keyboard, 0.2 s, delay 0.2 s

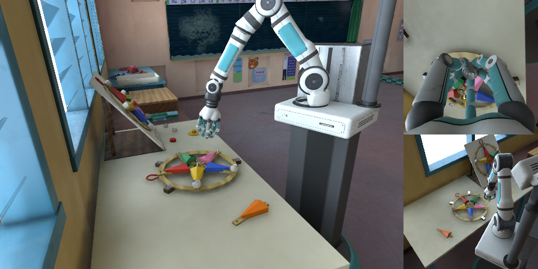R 5 499 1251, -17 98 5, 50 13 -86, 26, tips 0 -20 146, 18 -6 147, 12 17 146, -13 18 146, -20 -6 147. Base. Camera 610, -2 37 93, 100 5 0

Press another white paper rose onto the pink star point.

> d13 f20 s11 q1 l2 x15
